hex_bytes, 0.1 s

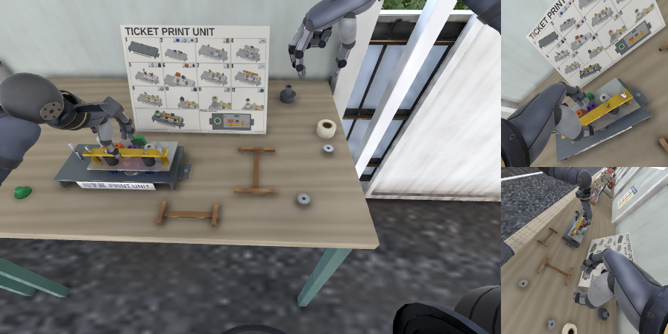R 127 234 441, 0 100 0, -99 0 11, 45, tips 15 17 124, 23 76 125, 7 76 125, -10 41 66, -21 39 60. L -308 402 412, -1 100 0, -3 0 -100, 46, tips 15 -17 125, 24 -77 125, 6 -78 126, -10 -41 62, -21 -39 58. Base. Head -14 50. Camera 1377, -1 77 64, 100 1 0

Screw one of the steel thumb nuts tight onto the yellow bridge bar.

8008008008008008008868008008008008008008008008008008008008008008008BC81C76E8038008287EF800800800800800800800800800800802811800800800800800800800800
